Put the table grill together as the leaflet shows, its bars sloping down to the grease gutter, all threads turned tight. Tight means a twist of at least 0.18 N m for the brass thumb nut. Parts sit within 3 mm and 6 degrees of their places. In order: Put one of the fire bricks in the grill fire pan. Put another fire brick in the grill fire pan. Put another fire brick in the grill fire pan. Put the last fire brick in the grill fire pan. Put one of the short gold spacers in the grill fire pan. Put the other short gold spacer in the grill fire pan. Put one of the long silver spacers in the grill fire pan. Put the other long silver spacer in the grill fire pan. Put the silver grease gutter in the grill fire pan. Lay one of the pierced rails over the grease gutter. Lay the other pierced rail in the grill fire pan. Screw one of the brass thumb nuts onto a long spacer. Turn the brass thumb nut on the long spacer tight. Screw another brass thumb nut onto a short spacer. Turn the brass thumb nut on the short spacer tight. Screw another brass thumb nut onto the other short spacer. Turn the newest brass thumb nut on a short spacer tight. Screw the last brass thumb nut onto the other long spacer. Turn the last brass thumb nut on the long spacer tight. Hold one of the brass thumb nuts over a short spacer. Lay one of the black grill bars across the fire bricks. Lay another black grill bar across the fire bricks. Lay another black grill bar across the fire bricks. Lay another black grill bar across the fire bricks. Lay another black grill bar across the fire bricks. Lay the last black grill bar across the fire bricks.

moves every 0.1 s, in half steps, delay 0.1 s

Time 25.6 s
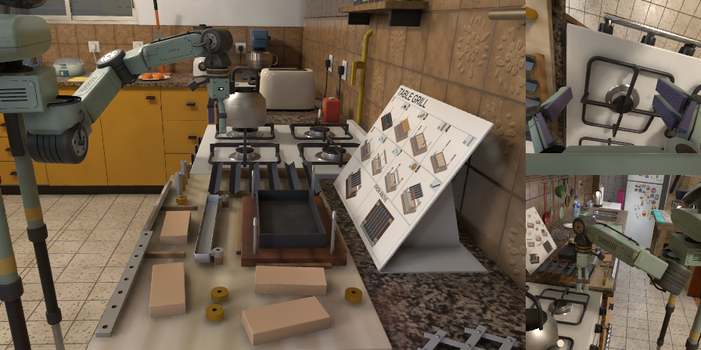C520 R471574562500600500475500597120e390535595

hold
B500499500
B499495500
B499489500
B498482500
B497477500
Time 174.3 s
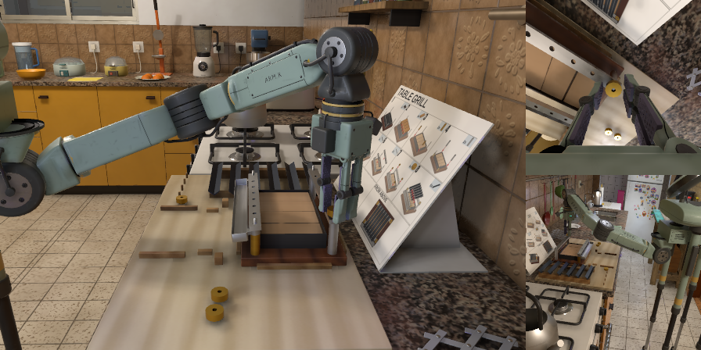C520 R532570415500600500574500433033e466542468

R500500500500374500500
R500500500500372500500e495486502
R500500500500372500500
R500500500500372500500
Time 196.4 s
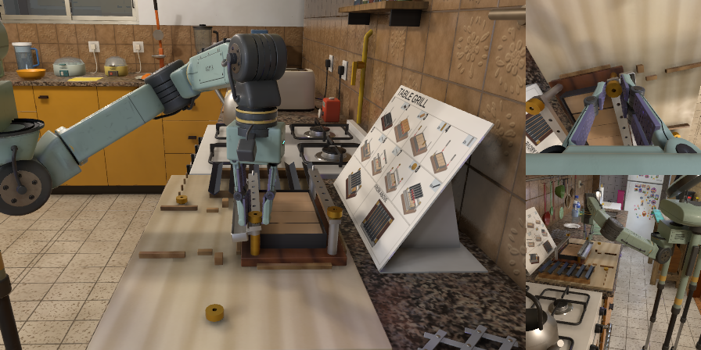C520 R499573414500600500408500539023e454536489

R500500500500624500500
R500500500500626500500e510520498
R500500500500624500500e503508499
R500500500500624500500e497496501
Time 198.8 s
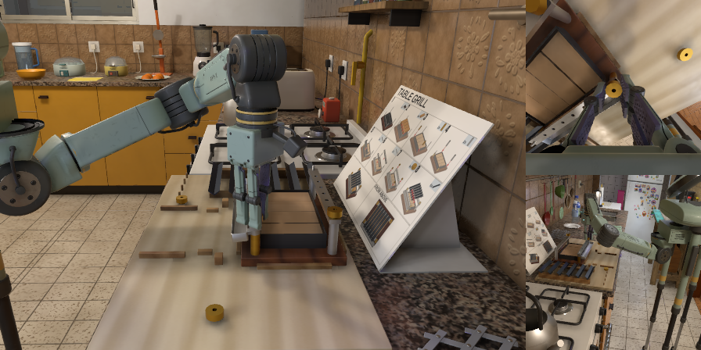C520 R499573414500600500440500420023e457543488

R500496500500404500500e485470503
R500496500500378500500e478458504
R500498500500374500500e478458502
R499500502500374500500e477458501
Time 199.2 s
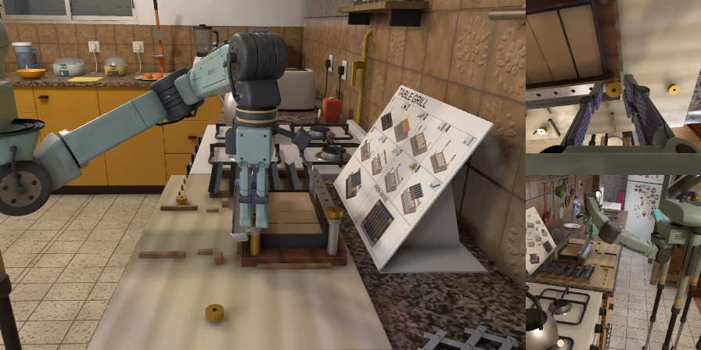C520 R499572414500600500511500401033e454536489

R497500501500372500500e486474501
R498500499500374500500
R501500498500372500500e503502499
R500500500500374500500
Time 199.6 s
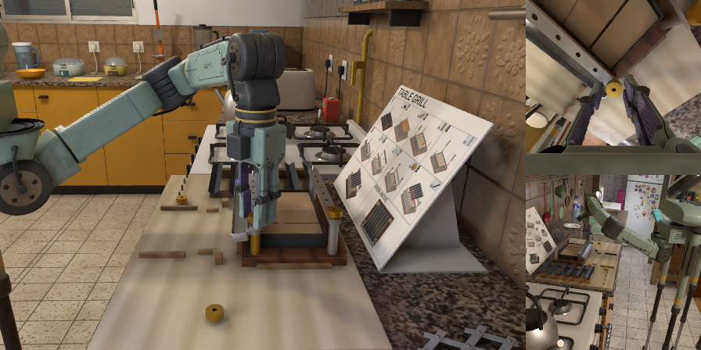C520 R499573414500600500585500447033e452532489

R500500500500372500500e503506499
R500500500500372500500e503504499
R501500498499374502500e503504499
R500500500500374500500e503504499
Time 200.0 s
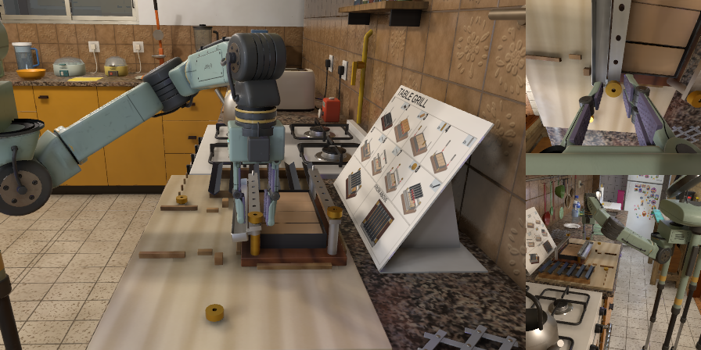C520 R499573414500600500595500533033e452532489

R500500500502370501500
R500500500500372500500e501500498
R501500498500372500500
R500500500500372500500e504506502
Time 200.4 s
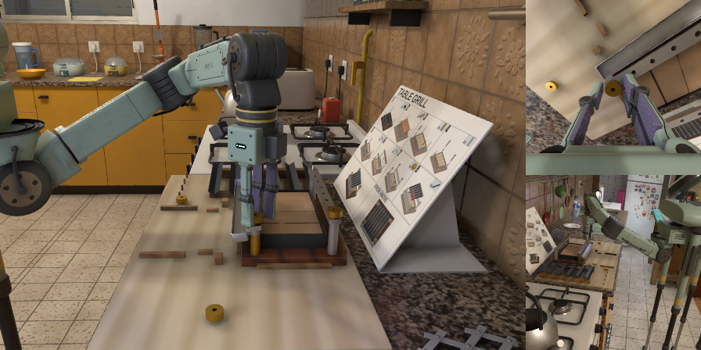C520 R499573414500600500532500595033e452532489

R500500500500374500500e503502499
R500500500500374500500e504506502
R502500501500374500500e503504499
R502500501500372500500e500500500
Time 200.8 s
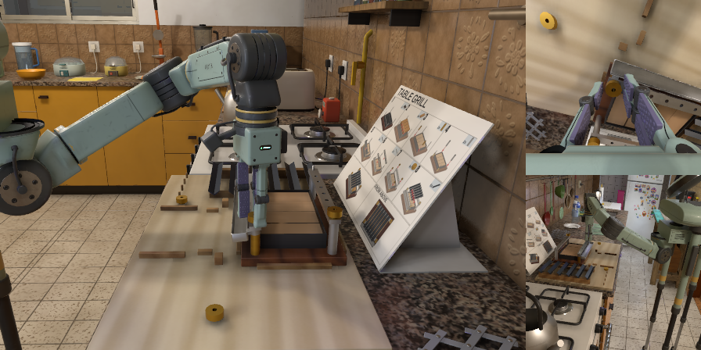C520 R499573414500600500447500585033e452532489

R500500500500372500500e498498499
R500500500500374500500e496492500
R500500500500382500483
R499500502500424500500
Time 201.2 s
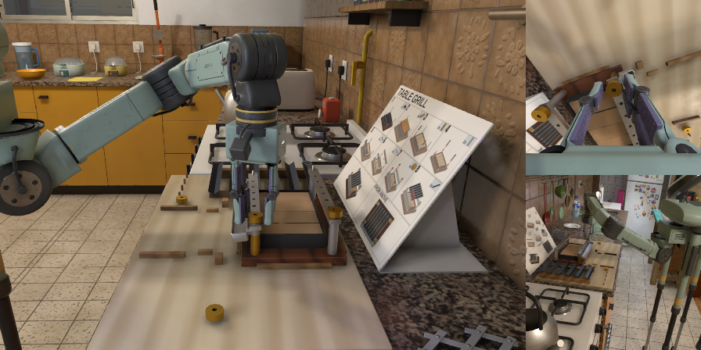C520 R499573414500600500401500511031e451530488

R499500502500470500500
hold
hold
hold
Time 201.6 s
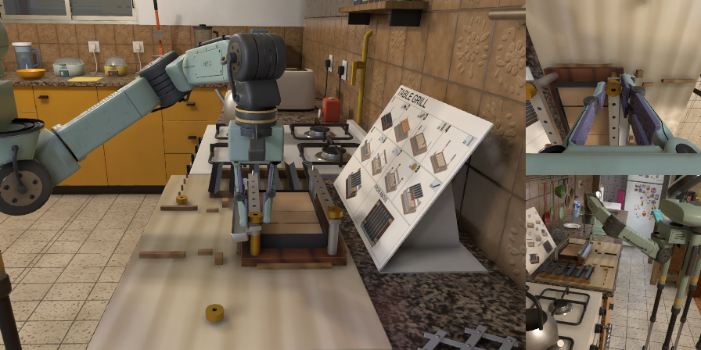C520 R499573414500600500400500498024e450529489

R503500499500508500490
R503500499500550500500
R501500498500596500500e520534501
R501500498500624500500
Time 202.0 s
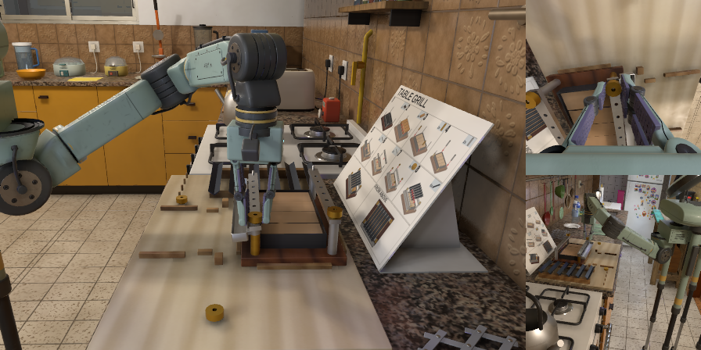C520 R499573414500600500405500530023e453533489

R501500498500628500500e521540500
R500500500499632502500
R500500500499628502500e514530499
R500500500500628500500e504508500
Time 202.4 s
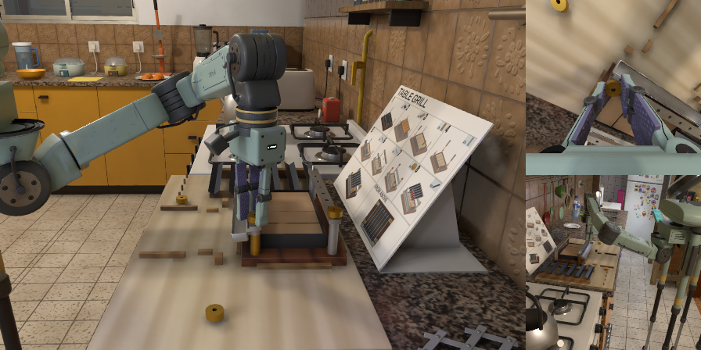C520 R499573414500600500465500594023e457541488

R498500499500628500500e500500500
R498500499500628500500e496496503
R498500499500628500500e503508499
R497500501500628500500e499500502
